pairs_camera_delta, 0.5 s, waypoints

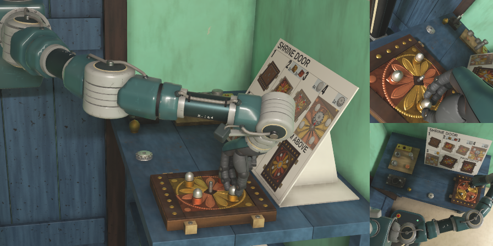R 105 135 1292, -3 93 37, -41 -35 84, 12, tips 15 33 124, 24 61 125, 6 57 125, -10 43 56, -22 42 51. Base. Camera 653, 3 -93 -37

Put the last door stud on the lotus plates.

position x=+0 y=-7 z=-3 rotation rx=-0.2 ry=-0.4 rz=-0.2 grip=+8 thumb thumb_x=+0 thumb_y=-3 thumb_z=+0 index index_x=+0 index_y=+4 index_z=+0 middle middle_x=+0 middle_y=+6 middle_z=+0 ring ring_x=+0 ring_y=+0 ring_z=+1 little little_x=+1 little_y=-1 little_z=+0 | base forward=+0 left=+0 turn_left=+0.0
